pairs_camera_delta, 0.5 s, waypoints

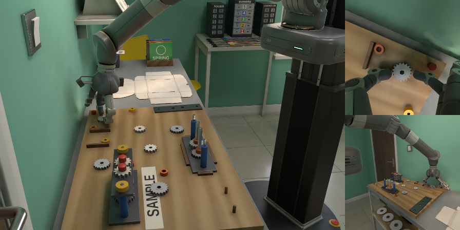R -252 10 1202, -13 92 36, -46 -38 80, 49, tips 0 -37 159, 30 123 159, 0 35 161, -30 125 157. Base. Camera 555, 0 -90 -43

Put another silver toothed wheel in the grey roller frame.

position x=+0 y=+3 z=+1 rotation rx=+0.0 ry=-0.1 rz=+0.1 grip=-10 thumb thumb_x=+0 thumb_y=+5 thumb_z=-1 index index_x=+0 index_y=+2 index_z=-2 middle middle_x=+0 middle_y=-5 middle_z=-1 ring ring_x=+0 ring_y=+0 ring_z=+0 | base forward=+0 left=+0 turn_left=+0.1
